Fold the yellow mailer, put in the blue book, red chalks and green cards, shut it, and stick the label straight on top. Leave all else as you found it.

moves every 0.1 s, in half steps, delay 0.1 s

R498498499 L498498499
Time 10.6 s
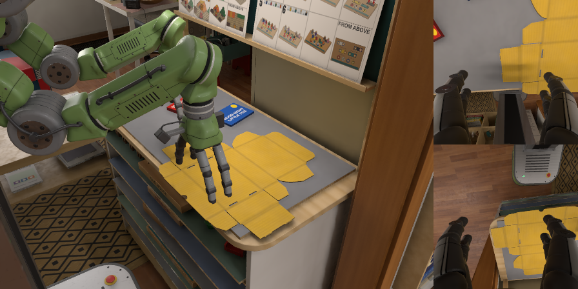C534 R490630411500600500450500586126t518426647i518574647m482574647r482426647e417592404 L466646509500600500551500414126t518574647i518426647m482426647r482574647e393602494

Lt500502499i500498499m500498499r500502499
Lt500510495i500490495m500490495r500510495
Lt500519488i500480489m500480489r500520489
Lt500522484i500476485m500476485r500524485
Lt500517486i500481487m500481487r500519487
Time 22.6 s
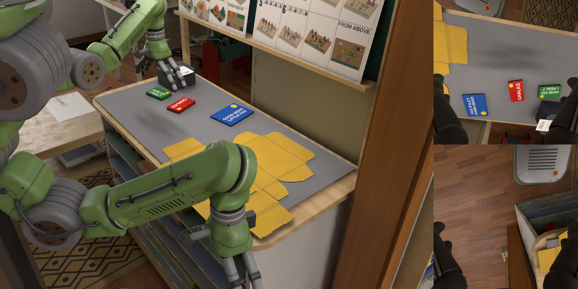C534 R502659370500600500460500592126t518400627i518601629m482601629r482399629e429621371 L450641546500600500431500572126t518601627i518398629m482398629r482602629e409603486

Le502512501
R498502499e502502499 Le501502502
hold
L498500499
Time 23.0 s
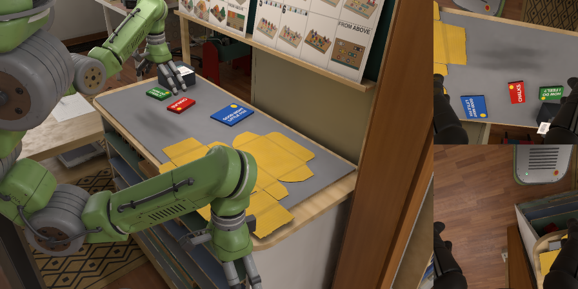C534 R502660370500600500460500592126t518400627i518601629m482601629r482399629e429622371 L450642546500600500431500572126t518601627i518398629m482398629r482602629e409604486

hold
R499500498
R500502494498500499500
R498506485494500500500
R497512474487502502500
R497516462480502503500
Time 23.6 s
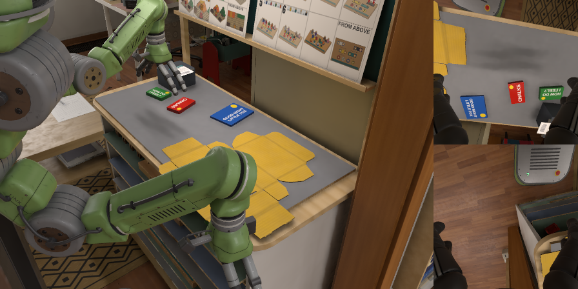C534 R502661368500600497460503592126t518400627i518601629m482601629r482399629e429623371 L451642546500600500431500572126t518601627i518398629m482398629r482602629e409604486

R498520449474500503500
R497520437466500503500
R496520426459498505500
R497514416453496505500
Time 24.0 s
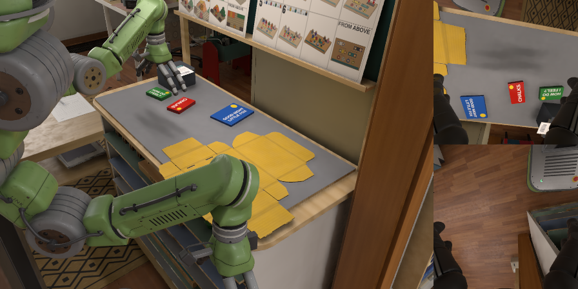C534 R502665356498597477460521589126t518400627i518601629m482601629r482399629e429624371 L451642546500600500431500572126t518601627i518398629m482398629r482602629e409604486

R498508412446492507500
R500496413441484508500
R508484421441472510500e490518499
R516472438442460514500e484518497
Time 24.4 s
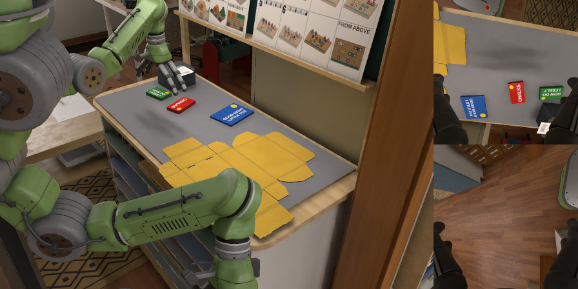C534 R503665337497581442451550572126t518400627i518601629m482601629r482399629e428627371 L451642546500600500431500572126t518601627i518398629m482398629r482602629e409604486

R528464462442446521500e478512496
R539458488444432528500e471504492
R549456516446420534500
R498500499500500500500
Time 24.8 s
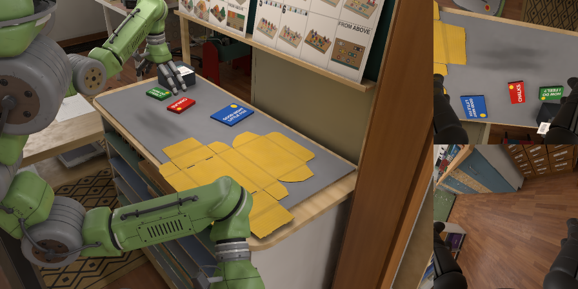C534 R510657331516553417422559522126t518400627i518601629m482601629r482399629e423629369 L451642546500600500431500572126t518601627i518398629m482398629r482602629e409605486

hold
hold
hold
hold
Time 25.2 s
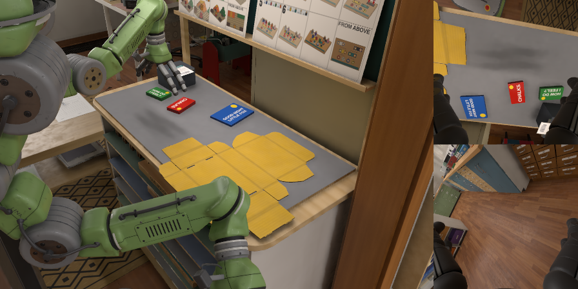C534 R509658330512557418426560530126t518400627i518601629m482601629r482399629e425629370 L451642546500600500431500572126t518601627i518398629m482398629r482602629e409605486

R500498500
R510494509
R523488521
R538480536
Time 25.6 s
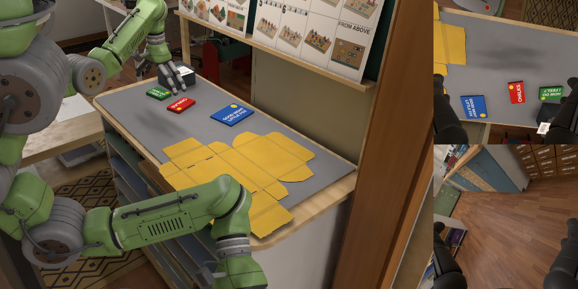C534 R511657333512557418426560531126t518400627i518601629m482601629r482399629e428629370 L450642546500600500431500572126t518601627i518398629m482398629r482602629e409605486

R549476545
R554474551
R553474553
R553472553
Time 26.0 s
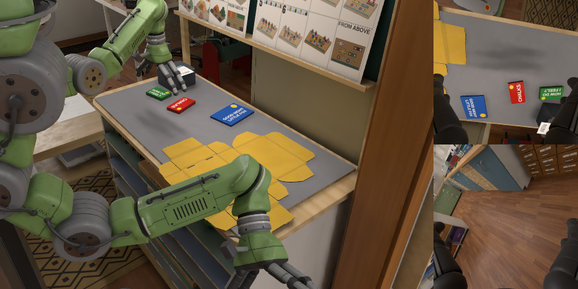C534 R522652343512556418426560530126t518400627i518601629m482601629r482399629e440627374 L451642546500600500431500572126t518601627i518398629m482398629r482602629e409605486

R554472551
R554472551
R553474549
R545478540
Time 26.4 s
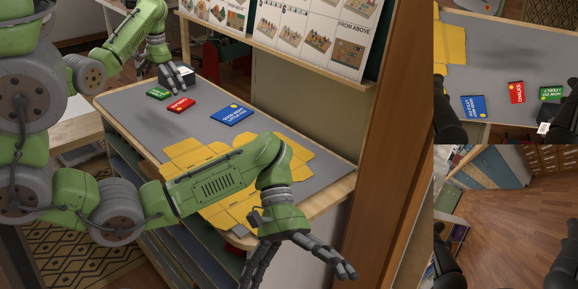C534 R533646354512556418426560531126t518400627i518601629m482601629r482399629e454623379 L451642546500600500431500572126t518601627i518398629m482398629r482602629e409605486

R531484530
R515490515
hold
hold
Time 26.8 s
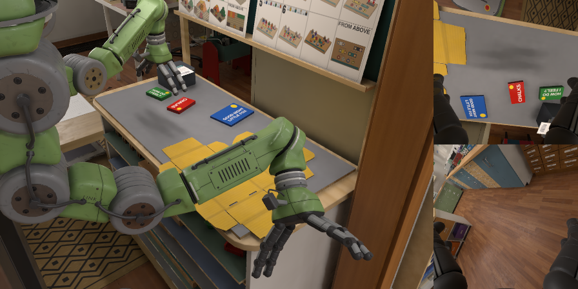C534 R537644359512557418426560531126t518400627i518601629m482601629r482399629e459621382 L451642546500600500431500572126t518601627i518398629m482398629r482602629e409605486

hold
hold
hold
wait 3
R499498498498498501500
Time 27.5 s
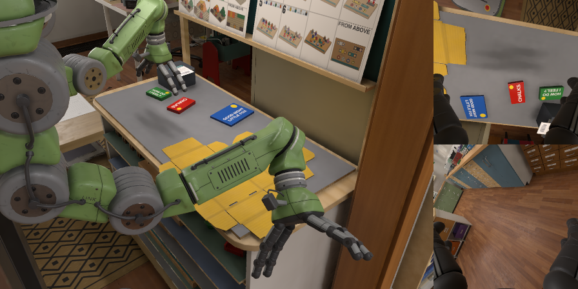C534 R537644359512557419426560531126t518400627i518601629m482601629r482399629e459621382 L451642546500600500431500572126t518601627i518398629m482398629r482602629e409605486

R501494496493494502500
R505490497486490504500
R507484498481486507500
R511478499476480510500
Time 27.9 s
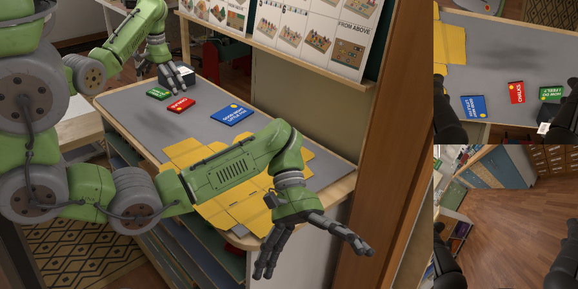C534 R539642358516550415422560520126t518400627i518601629m482601629r482399629e458621382 L451642546500600500431500572126t518601627i518398629m482398629r482602629e409605486

R514472502469476512500
R519468507463472512500
R523462515458470515500
R526456524451466517500
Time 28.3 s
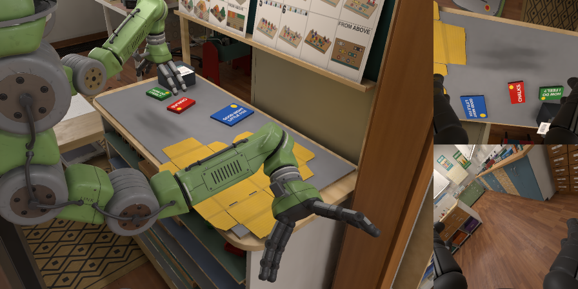C534 R543635360529529409416553490126t518400627i518601629m482601629r482399629e456623383 L451642546500600500431500572126t518601627i518398629m482398629r482602629e409605486

R529452537444462519500e484514504
R532450555439460522500e480520503 Le502500501
R533448574433458524500
R531448594424456524500
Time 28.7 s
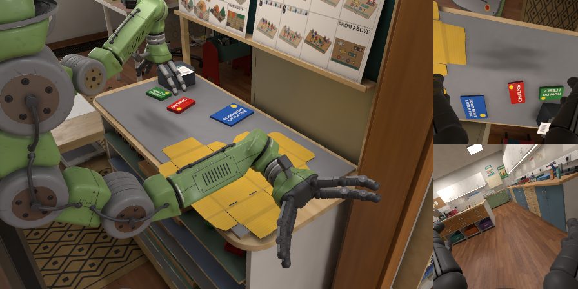C534 R551624372553497415418526449126t518400627i518601629m482601629r482399629e452626384 L451642546500600500431500572126t518601627i518398629m482398629r482602629e409605486

R527454614419454522500
R521460635415454521500
R512470651411454518500
R502482665409454513500
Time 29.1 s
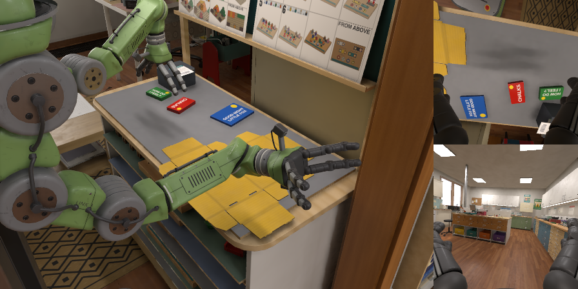C534 R556614400578465448439475425126t518400627i518601629m482601629r482399629e447628384 L450642546500600500431500572126t518601627i518398629m482398629r482602629e409605486

R490496670409452511500
R481508667414454509500
R475518657419454506500
R473526642424456503500
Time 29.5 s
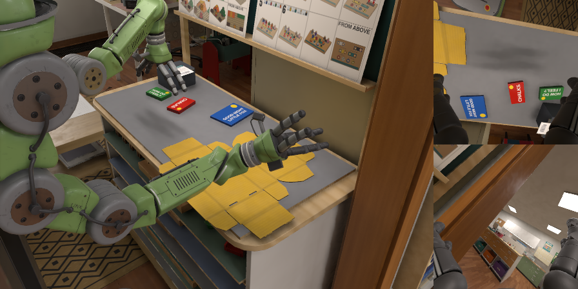C534 R552615437589454502464429440126t518400627i518601629m482601629r482399629e443628382 L450642546500600500431500572126t518601627i518398629m482398629r482602629e409605486

R473532621432456505500
R477534600440458507500
R482536578447462512500
R485538558452466515500
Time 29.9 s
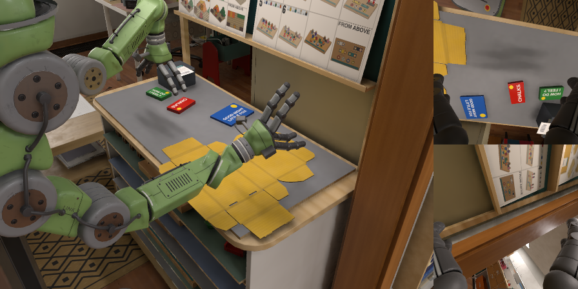C534 R547623460584468545481407469126t518400627i518601629m482601629r482399629e441628379 L450642546500600500431500572126t518601627i518398629m482398629r482602629e409605486

R488544542453470520500
R488548526454474522500
R488552511453478526500
R487558501454480528500
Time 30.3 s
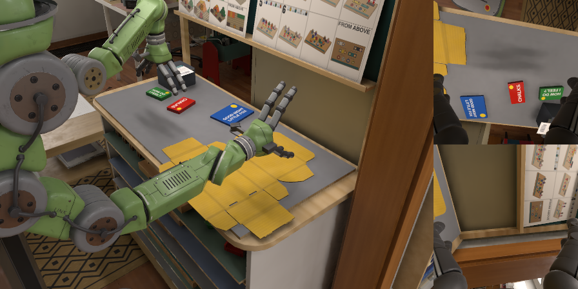C534 R545634467576499565498400501126t518400627i518601629m482601629r482399629e439629377 L450642546500600500431500572126t518601627i518398629m482398629r482602629e409605486

R485558494460482532500
R485560485462486537500
R485558479465490542500
R483550479470492546500
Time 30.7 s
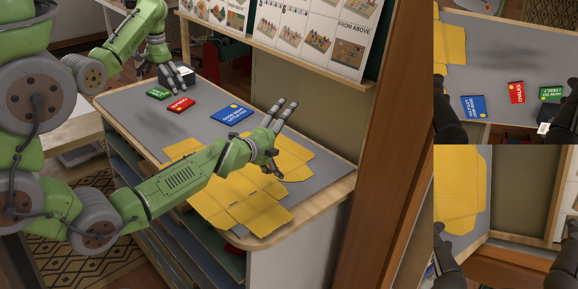C534 R542648465564535568521407529126t518400627i518601629m482601629r482399629e439627376 L450642546500600500431500572126t518601627i518398629m482398629r482602629e409605486

R483542479474496547500
R483534479478498548500
R481524478480500548500
R477512479480500548500
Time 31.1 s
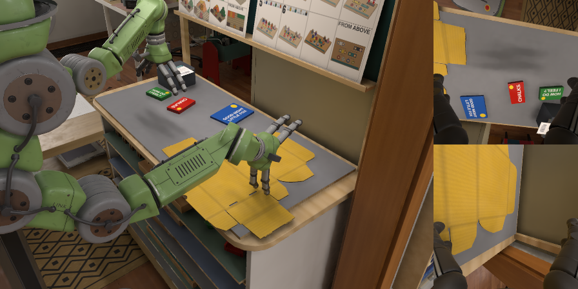C534 R538656461546565561549424544126t518400627i518601629m482601629r482399629e445621380 L451642546500600500431500572126t518601627i518398629m482398629r482602629e409605486

R476504476480502546500
R477496472480502542500
R476492466479502538500
R480486463478502533500
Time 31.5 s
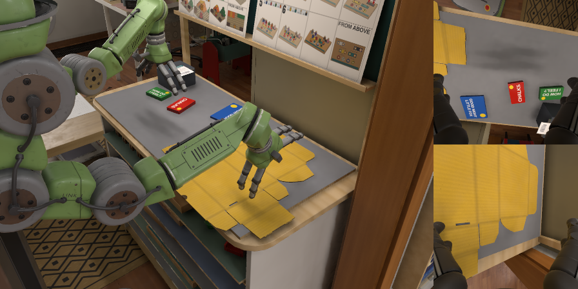C534 R532657455525584549569449552126t518400627i518601629m482601629r482399629e452614383 L451642546500600500431500572126t518601627i518398629m482398629r482602629e409605486

R481482459477504529500
R484480456476504526500
R486480454475502522500
R489480453476502518500
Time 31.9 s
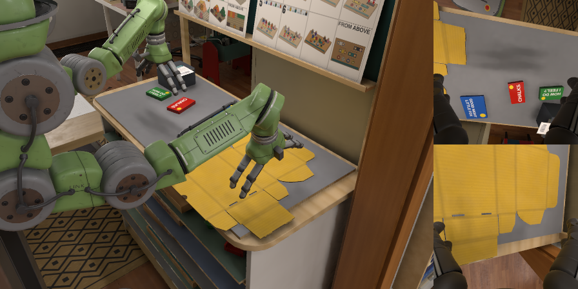C534 R529654445510594533577472557126t518400627i518601629m482601629r482399629e457607386 L450642546500600500431500572126t518601627i518398629m482398629r482602629e409605486

R491482452475502514500
R494482450476502512500
R497482453477500508500
R500484458479500507500
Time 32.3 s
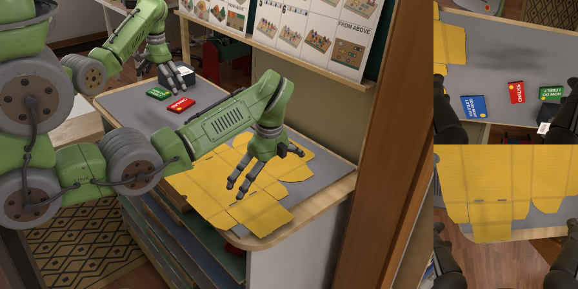C534 R528650435502598517580488559126t518400627i518601629m482601629r482399629e460601387 L450642546500600500431500572126t518601627i518398629m482398629r482602629e409605486

R500484463480502505500
R500486465482502503500
R500488471485500502500
R501490475489500501500
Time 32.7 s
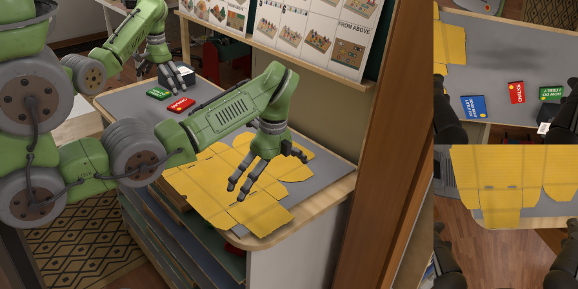C534 R528648427500600505580497559126t518400627i518601629m482601629r482399629e461598387 L451642546500600500431500572126t518601627i518398629m482398629r482602629e409605486

R501490482492500500500
R500492485494500500500
R498496491
hold
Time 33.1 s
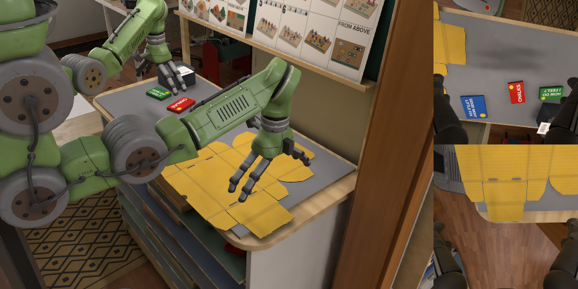C534 R528646425500600500580500560126t518400627i518601629m482601629r482399629e462596388 L450642546500600500431500572126t518601627i518398629m482398629r482602629e409605486

hold
R499500498t500501501i500499500m500499500r500501500
R499508498t500507506i500493504m500493504r500507504
R499516498t500512511i500488508m500488508r500512508e502514501
R498528499t500512510i500487509m500487509r500513509
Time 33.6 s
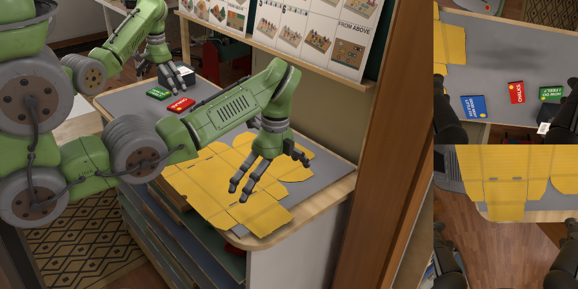C534 R528647424500600500580500560126t518404631i518596633m482596633r482404633e462598387 L450642546500600500431500572126t518601627i518398629m482398629r482602629e409605486

R498534499t500512509i500488508m500488508r500512508
R499538498t500513508i500490506m500490506r500510506
R499538498t500512507i500488507m500488507r500512507
R499540498t500510505i500488506m500488506r500512506
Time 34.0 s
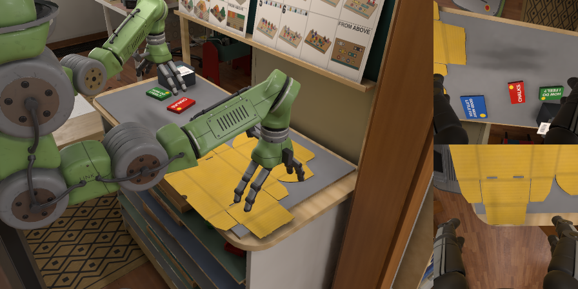C534 R528655424500600500580500559126t518420643i518582642m482582642r482418642e461602387 L451642546500600500431500572126t518601627i518398629m482398629r482602629e409605486

R499538498t500507502i500489504m500489504r500511504
R499538498t500506501i500489502m500489502r500511502
R498538499t500504500i500494500m500494500r500506500
R498530499t500504500i500496500m500496500r500504500
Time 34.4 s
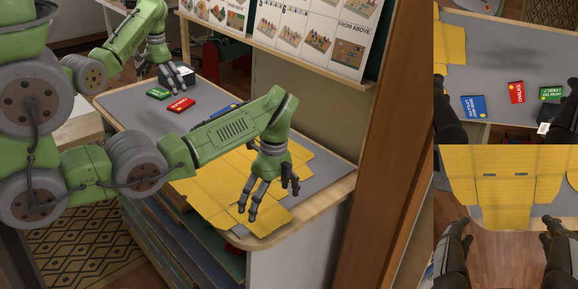C534 R528663424500600500580500559121t518431647i518567647m482567647r482433647e461606387 L450642546500600500431500572126t518601627i518398629m482398629r482602629e409605486

R498520499t500502500i500497500m500497500r500503500
R499510498t500502500
R499504498t500503500
Rt500507501i500489502m500489502r500511502
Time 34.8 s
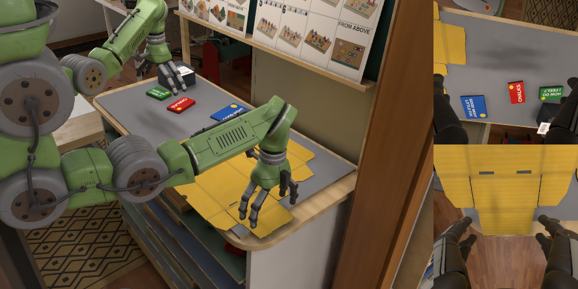C534 R528667424500600500580500560114t518434647i518564647m482564647r482436647e461607387 L451642546500600500431500572126t518601627i518398629m482398629r482602629e409605486

Rt500501500i500499500m500499500r500501500
R498500499t500504501i500492501m500492501r500508501
R499506498t500498499i500505499m500505499r500495499
R501516498
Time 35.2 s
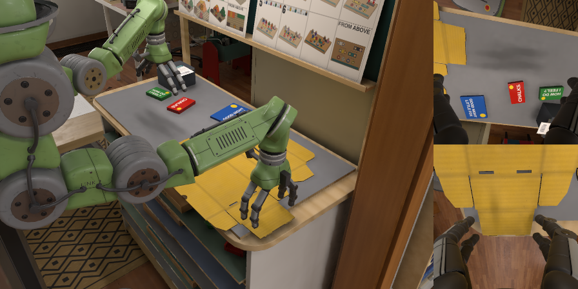C534 R528668424500600500580500560103t518439648i518558648m482558648r482442648e461607387 L450642546500600500431500572126t518601627i518398629m482398629r482602629e409605486

R501524498
R501528498
R499526498
R499520498
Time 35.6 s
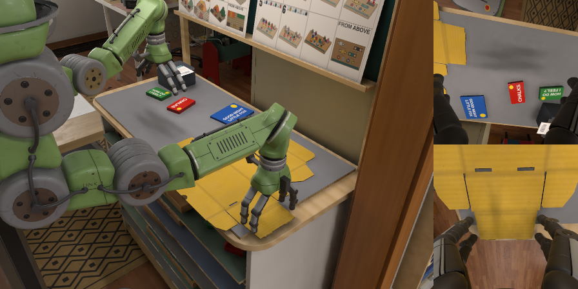C534 R529673424500600500580500560111t518436647i518563647m482563647r482437647e461609387 L451642546500600500431500572126t518601627i518398629m482398629r482602629e409605486

R498514499
R497510497
R498510487
R497510474498502499500t500501500
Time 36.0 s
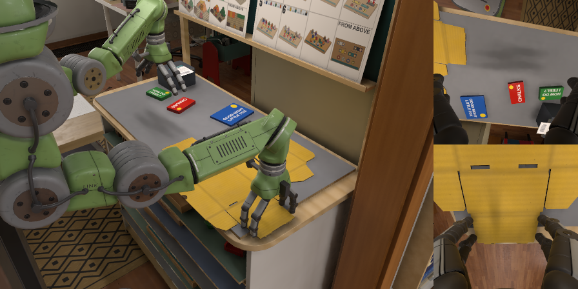C534 R529675424500600501580499560112t518436646i518564647m482564647r482436647e461610387 L450642546500600500431500572126t518601627i518398629m482398629r482602629e409605486

R498508464498508501500i500499500m500499500r500501500
R495508459498516501500i500497500m500498500
R481506465500524500500m500497500
R466506474500532500500i500495501
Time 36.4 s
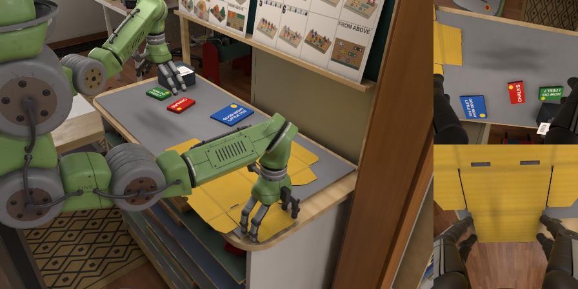C534 R529675419500600500585499553114t519436646i518566646m482565646r482437647e458610384 L450642546500600500431500572126t518601627i518398629m482398629r482602629e409605486

R454506485500536500500t500501501m500497500
R448508491498536501500m500499501
R447506497498536501500t500499500i500495501
R448504501498536501500i500493502m500501500
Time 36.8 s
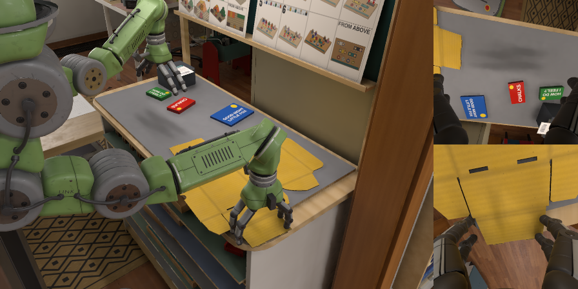C534 R520675416501600500595499531114t518437647i518568645m482563647r482437647e450610380 L450642546500600500431500572126t518601627i518398629m482398629r482602629e409605486

R446504505499536502500i500491503
R445504509499536502500i500491503
R444506513499536502500i500490503
R443506517499536504500t501499500i500489503
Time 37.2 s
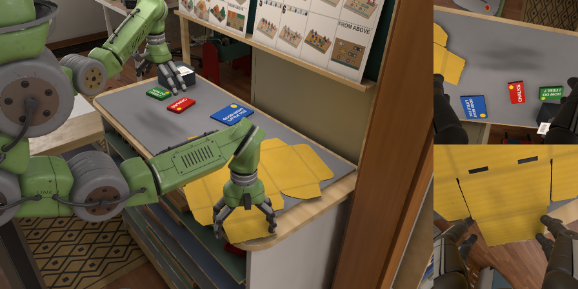C534 R510675418502600500600498506115t518437647i518568646m482565646r482437647e442609377 L450642546500600500431500572126t518601627i518398629m482398629r482602629e409605486

R442506521501534504500i500488503m500498501
R442506527501534504500i500488503m500497501
R445508532501536504500i500488502
R445508538500536506500i500492502m500494502r500501500
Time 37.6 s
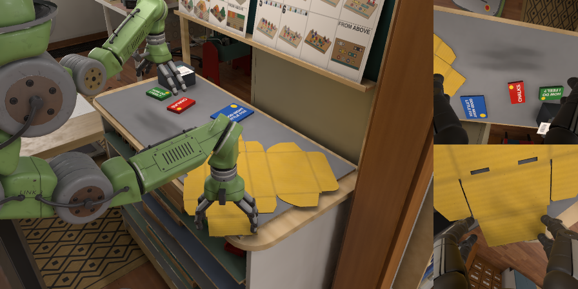C534 R499675423503600500598498481113t519436647i518565647m482566646r482437647e437607375 L451642546500600500431500572126t518601627i518398629m482398629r482602629e409605486

R448508541500536506500t500506501i500492502m500490502r500508501
R449508546501536504500t500511502i500487503m500485503r500514502
R452506551503536505500
R453506555503536505500t500507501i500490502m500490502r500506501
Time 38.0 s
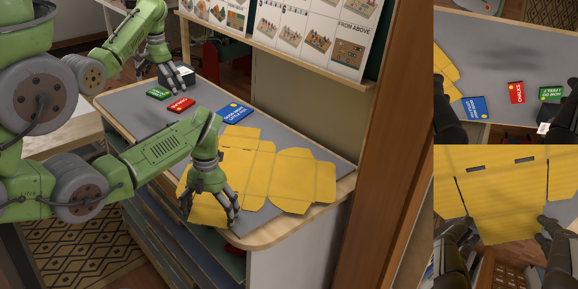C534 R489675432503600499590497457108t518440647i518564647m482560647r482446648e436607376 L450642546500600500431500572126t518601627i518398629m482398629r482602629e409605486

R455508562503536505500t500502500i500491501m500495501r500499500
R459510569503536505500i500494500m500498500r500497499
R463510577502536507500t500495499i500495500m500501500r500493499
R468508582504534507500t500495499i500496501m500501500r500493499
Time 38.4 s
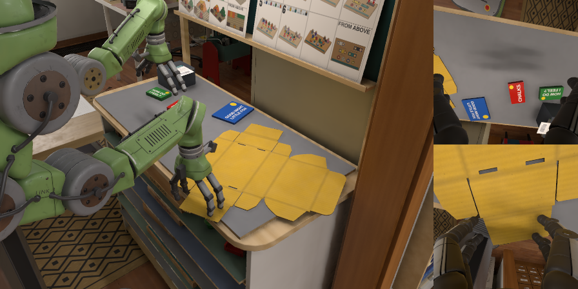C534 R481675445503600498576497435104t518444648i518564647m482559647r482447648e439606383 L450642546500600500431500572126t518601627i518398629m482398629r482602629e409605486

R479508588505532506500t501495499i500496501r500494499
R490508601507532504500t504486499m500499500
R503506599508526502500t507477500i500494502r500497500
R507506510498500501500m500497501r500498500 B500500500
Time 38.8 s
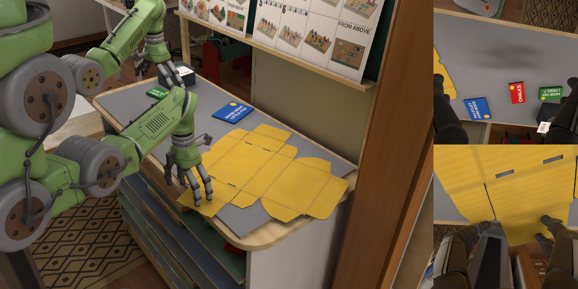C534 R475675455501600495564496423081t508473646i518569645m482565646r482440647e443605393 L449640543500600501431499572126t518601627i518398629m482398629r482602629e409605486

hold
hold
hold
R504508507502508499500t506484499
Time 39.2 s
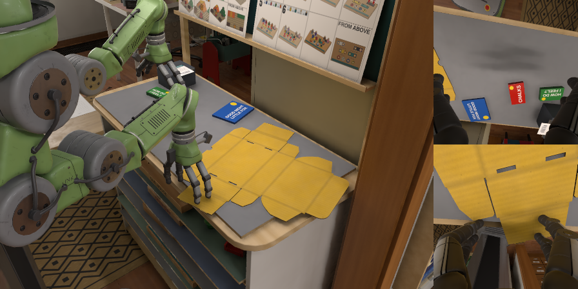C534 R476675455500600494568495427095t513454648i518565647m482562647r482439647e442604390 L450642546500600500431500572126t518601627i518398629m482398629r482602629e409605486

R504508507
R502508509
R502506509
R502504507
